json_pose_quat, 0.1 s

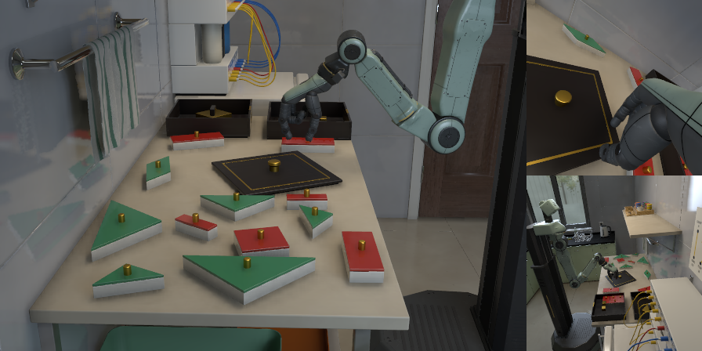R 494 64 881, 1 -1 -100, 98 -19 1, 19, tips 20 29 149, 20 83 150, 8 52 89, -13 49 80. Base. Camera 415 1610 1332, 10 -93 -34, -99 -11 0
{"arm": {"position": [0.494, 0.064, 0.881], "rotation": [0.005, 0.772, 0.636, 0.002], "gripper": 0.019, "thumb": [0.020, 0.029, 0.149], "index": [0.020, 0.083, 0.150], "middle": [0.008, 0.052, 0.089], "ring": [-0.013, 0.049, 0.080]}, "base": [0.000, 0.000, 0.000]}

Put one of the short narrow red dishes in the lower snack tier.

{"arm": {"position": [0.487, 0.125, 0.881], "rotation": [0.001, 0.752, 0.659, 0.004], "index": [0.020, 0.082, 0.150], "middle": [0.007, 0.053, 0.089]}}
